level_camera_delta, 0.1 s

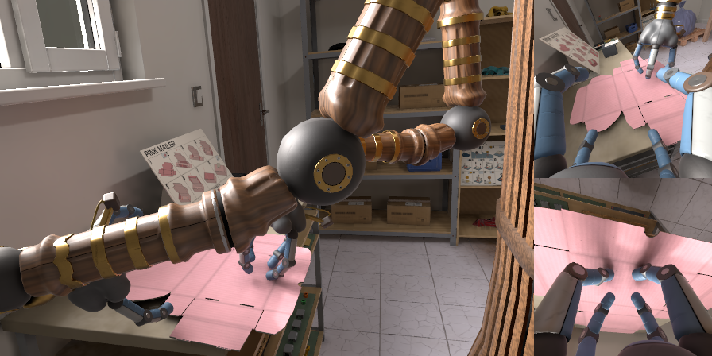R -47 426 858, -36 93 5, -70 -24 -67, 51, tips 0 -35 178, 35 0 179, 0 35 179, -35 0 179. L -241 317 686, 35 36 87, 89 -42 -18, 161, tips 0 91 179, 90 0 179, 0 -90 179, -90 0 179. Base. Camera 454, -2 25 97, 100 8 0

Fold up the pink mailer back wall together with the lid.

R502503499502500508501t500500501i500500500m500500500r500500500 L499503507505492484501i500500500m500500500r500500500 B500500500
